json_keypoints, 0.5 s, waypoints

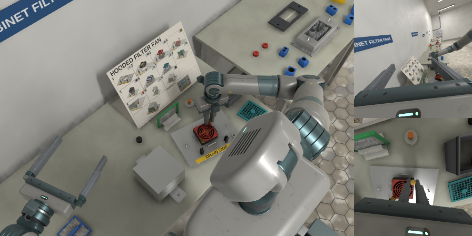R 444 -379 52, 0 0 -100, -39 -92 0, 17. L 478 153 478, 37 -93 -7, -93 -36 -9, 128. Camera 16 247 1273, 37 -37 -85, -72 -70 -1
{"right": {"points": [444.0, -379.4, 172.5, 450.7, -362.3, 52.5, 436.3, -396.1, 52.5]}, "left": {"points": [434.0, 264.7, 487.0, 409.5, 126.8, 471.5, 546.8, 180.2, 485.4]}}

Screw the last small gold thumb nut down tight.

{"right": {"points": [444.8, -380.5, 172.6, 446.1, -354.6, 52.6, 442.9, -406.2, 52.5]}, "left": {"points": [434.0, 264.6, 486.8, 409.7, 126.5, 471.4, 547.0, 180.2, 485.3]}}
